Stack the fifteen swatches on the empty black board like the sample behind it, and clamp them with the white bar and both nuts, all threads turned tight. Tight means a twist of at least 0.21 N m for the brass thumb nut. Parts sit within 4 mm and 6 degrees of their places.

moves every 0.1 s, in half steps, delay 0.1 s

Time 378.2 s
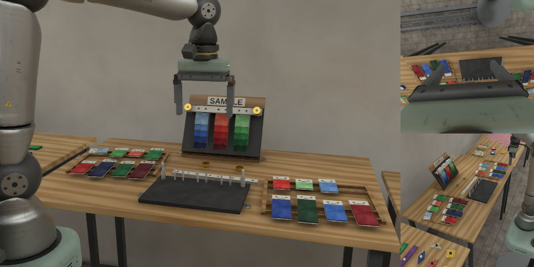C516 R504558477500600500404500527110e418487450

hold
B500495500
B500483500
B500468500
B500456500
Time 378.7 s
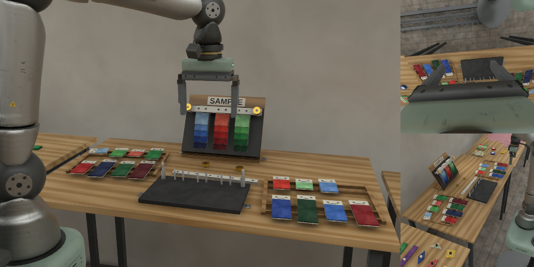C516 R508557475500600500404500527110e421487449

B501448500
B501446500
B500450500
B500460500
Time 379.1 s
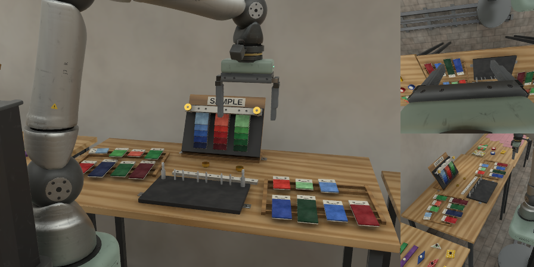C516 R531558470500600500404500527110e442487444

B500474500
B500489500
hold
hold
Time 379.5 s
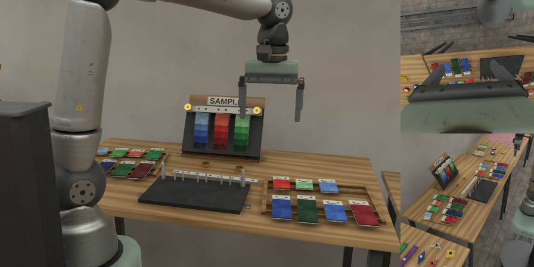C516 R540558467500600500404500527110e455487440

hold
hold
hold
R508514510500500500460
R519532519500500500460
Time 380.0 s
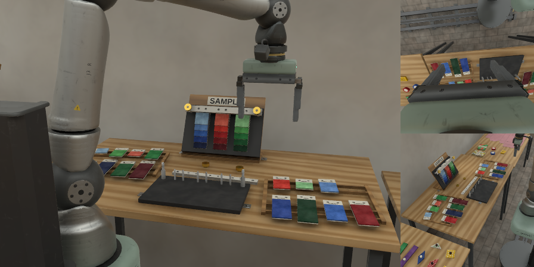C516 R540558467500600500404500527110e454487440

R529554533500498500461
R537568541
R541576545
R543578547500498500500
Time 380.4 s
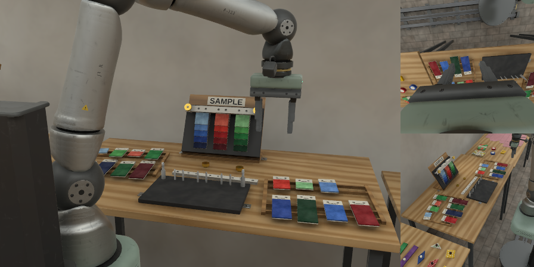C516 R546569474500600500403500526060e463489445

R541576547
R541576547
R541576545500498498500
R543576545
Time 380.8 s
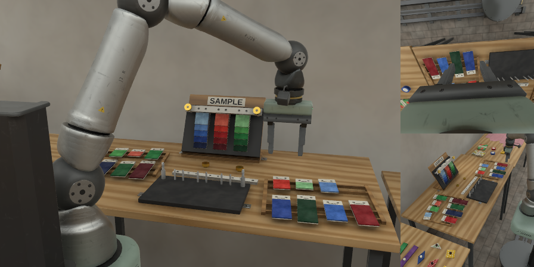C516 R555586484499600500403499525060e476496454

R543576547502498500500
R541576547502496500500
R541576545
R541576547
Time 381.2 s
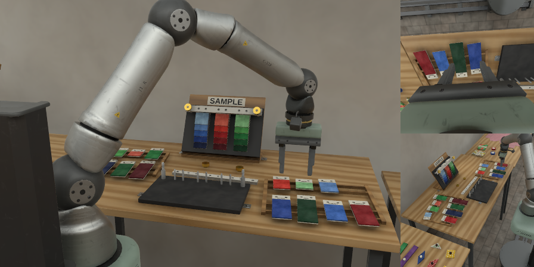C516 R565603494499600500403499523060e489506463

R541574545500498498500
R537568541
R529552531
R519534519
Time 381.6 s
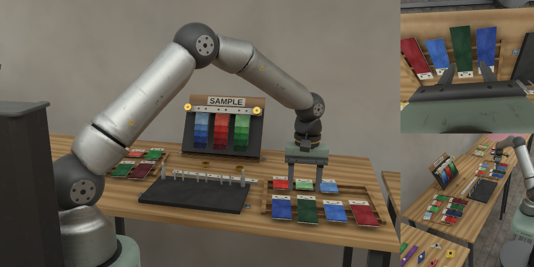C516 R573619505500600500402500521060e501519472

R508516510
R502506504
hold
hold
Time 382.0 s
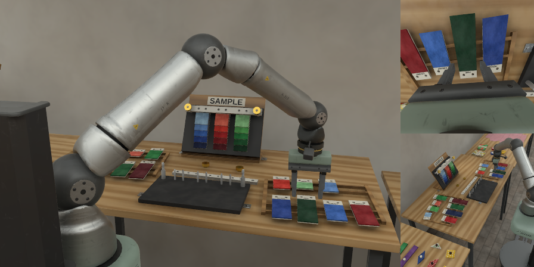C516 R576624507500600500402500521060e503523474

R502516500
R502532500
R500532500
R500520500
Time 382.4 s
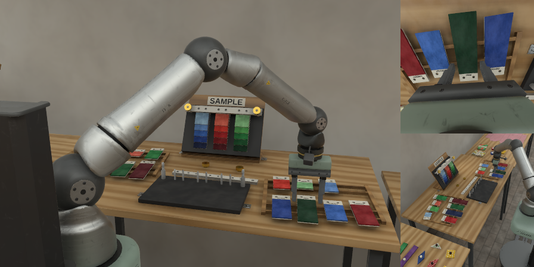C516 R576629507500600500402500521060e505525474

R500510500
hold
R500502500
R500500500500500500486
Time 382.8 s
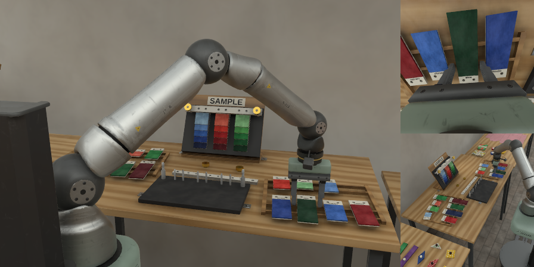C516 R576631507500600500402500521060e505526475

R500500500
hold
hold
R500496500
R500478500
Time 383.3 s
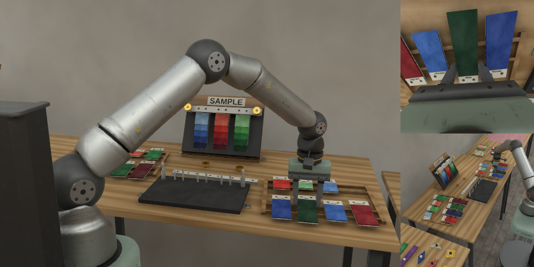C516 R576631508500600500402500521051e505526475

R494458502
R465452517
R433454532
R415454539500502500500
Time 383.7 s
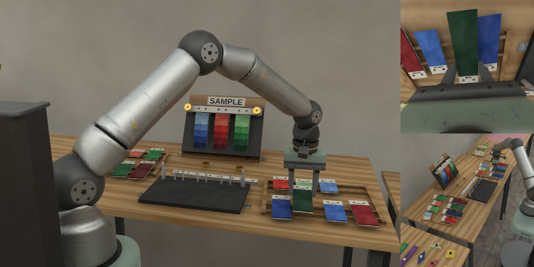C516 R571622510500600500402500522051e501521474

R413454539
R411458541500502502500
R409464541500504502500
R405474541
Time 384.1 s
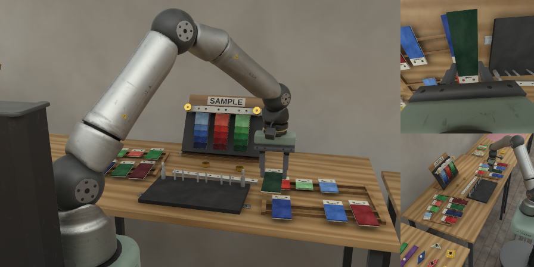C516 R551613519500600500403500523051e488510475

R405486543500502500500
R405502545500502500500
R409516543500502502500
R425530534500502502500
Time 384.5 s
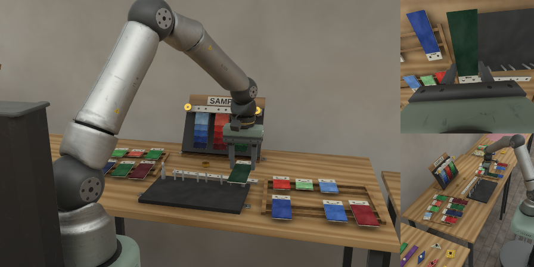C516 R530611528501600501403500525051e475503476

R443538526
R464530515
R484518506
R496508502
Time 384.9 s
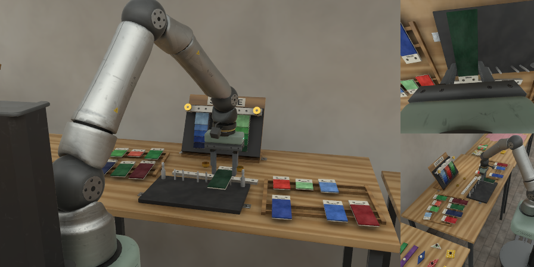C516 R519618533500600500403500526051e471503479

hold
R500500500
R500500500
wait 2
R500506500
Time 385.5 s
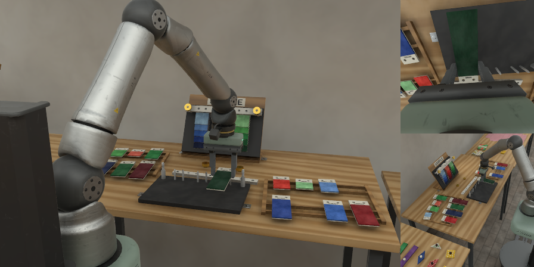C516 R518619533500600500403500526051e471504480

R500512500498500498500
R500516500
R500518500
R500524500
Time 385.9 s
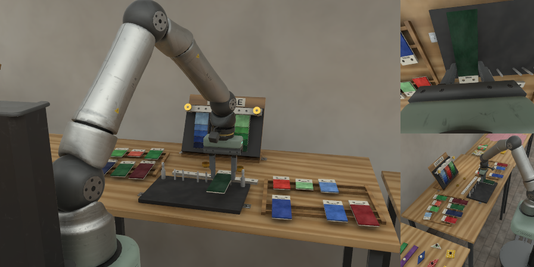C516 R518621533501600500403501526051e472505481

R500530500
R500532500
R500532500
R500522500
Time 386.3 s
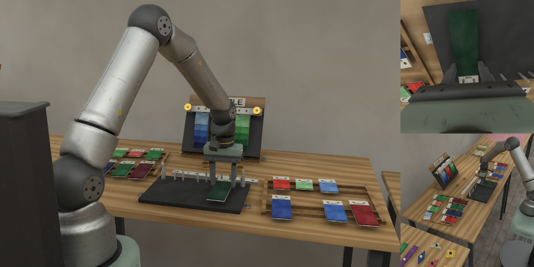C516 R518628533501600500403501526051e474507483

R500510500
hold
hold
R500502500500500500510
R500502500500500500509
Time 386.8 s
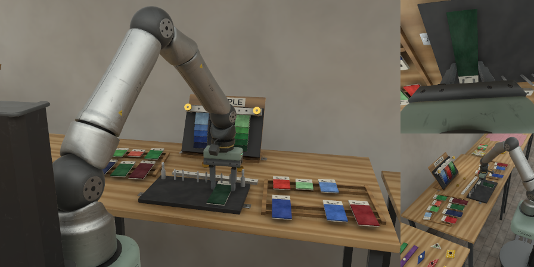C516 R518630533500600500403500526051e475508485

hold
hold
R500496500
R500478500
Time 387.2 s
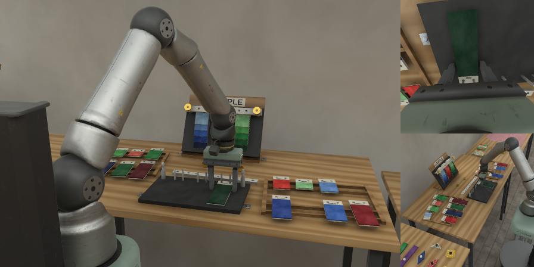C516 R518630533500600500403500526060e475509485

R494460502
R465456519
R435462538500498500500
R419462547
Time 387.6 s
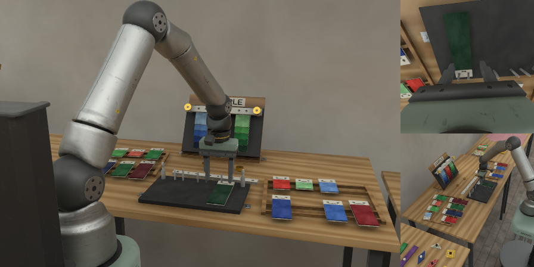C516 R513622536501600500403501526060e471505482

R415462547500498500500
R413468549500496500500
R412474551
R410482551500496502500
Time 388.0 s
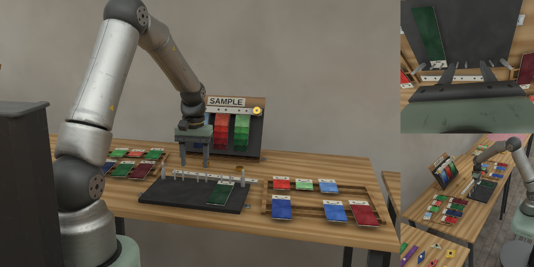C516 R494615546501600500403501524060e461502482

R410490551500496502500
R412500551500496500500
R410504551500496500500
R408508551500496500500
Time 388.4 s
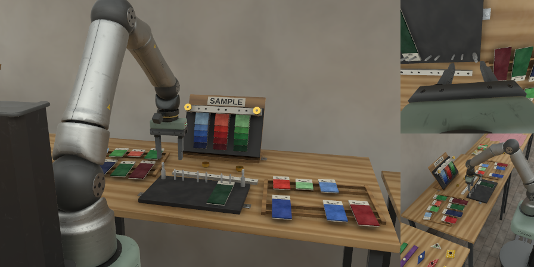C516 R474613557501600500402501521060e453502486

R410512551500496500500
R412518551500496500500
R411520549500496500500
R411520549500496500500
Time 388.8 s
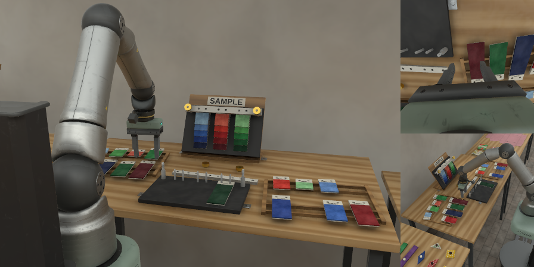C516 R453616568501600499402501518060e445506493

R412522551500496502500
R412522551502496502500
R411522549502496500500
R411520549
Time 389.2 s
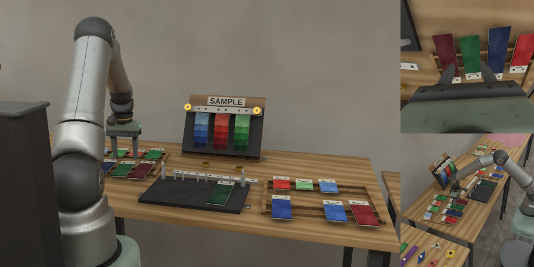C516 R433621579500600500401500515060e437514501

R419520547500498500500
R439516534
R459510521
R480504513
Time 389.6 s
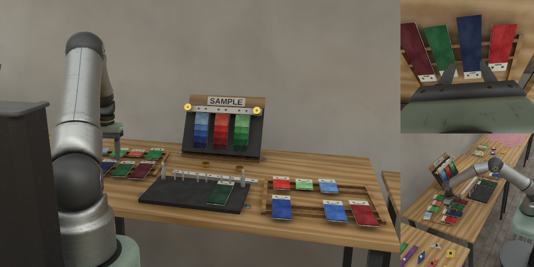C516 R417625588501600499401501514060e429523509

R494502506
R500500500
hold
hold
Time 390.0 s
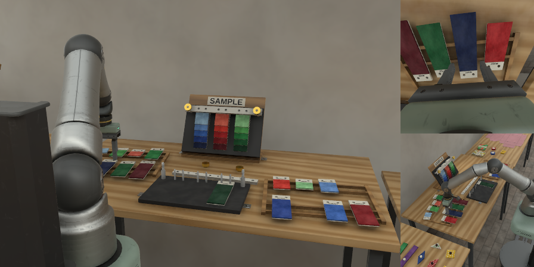C516 R416625589501600500401501514060e427524510

hold
R500516500
R498530500
R498530500500498502500
R500518500
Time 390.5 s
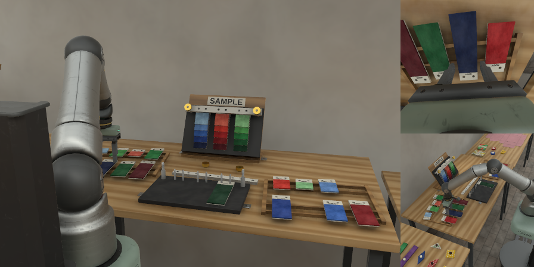C516 R416628589501600500401501514060e427526511

R502510500500500500500
R500506500
hold
R500500500
